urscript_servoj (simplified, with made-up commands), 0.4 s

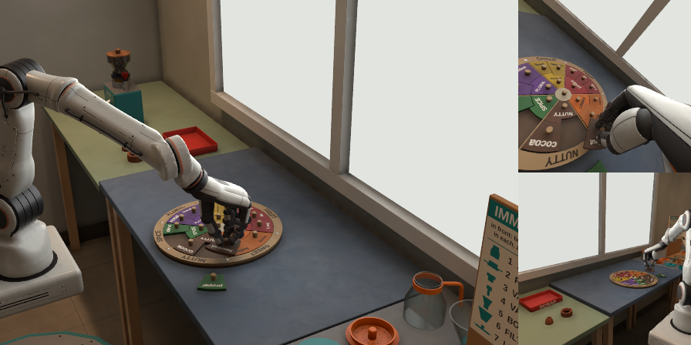R joints 53 9 104 24 60 -94, 486 -366 857, 1 -1 -100, 100 5 1, 3, tips 21 53 176, 33 76 178, 9 79 178, -15 59 82, -31 59 74. Torso joints 307. Base. Camera -122 -1614 1696, 44 78 -43, 87 -50 -1
servoj([0.9304, 0.1562, 1.8137, 0.4211, 1.0425, -1.6444])
rq_move(249)
set_thumb([0.021, 0.053, 0.176])
set_index([0.033, 0.076, 0.178])
set_middle([0.009, 0.079, 0.178])
set_ring([-0.015, 0.059, 0.082])
set_little([-0.031, 0.059, 0.074])
set_torso([0.307])
set_base([0.000, 0.000, 0.0000])

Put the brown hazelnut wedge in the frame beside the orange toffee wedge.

servoj([0.9251, 0.1645, 1.8260, 0.3830, 1.2450, -1.9450])
rq_move(255)
set_thumb([0.022, 0.058, 0.175])
set_index([0.033, 0.074, 0.177])
set_middle([0.009, 0.076, 0.177])
set_ring([-0.015, 0.060, 0.081])
set_little([-0.030, 0.059, 0.074])
